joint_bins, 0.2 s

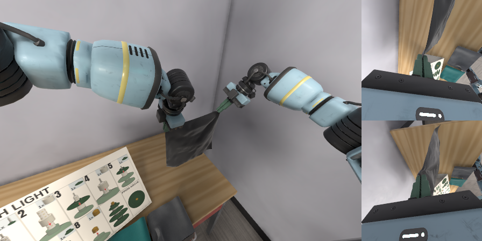R joints 103 42 -79 64 -67 79 84, 608 -250 1163, 18 55 -82, -84 -35 -42, 2. L joints 136 1 -120 86 -74 75 9, 498 11 1154, 35 21 -91, -84 -36 -41, 2. Torso joints 508. Base. Head -6 34. Camera 113 -9 1452, 82 -8 -57, -10 -100 0

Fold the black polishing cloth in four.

128 128 128 127 128 128 128 1 128 128 128 127 128 128 128 0 128 128 128 128 128 128
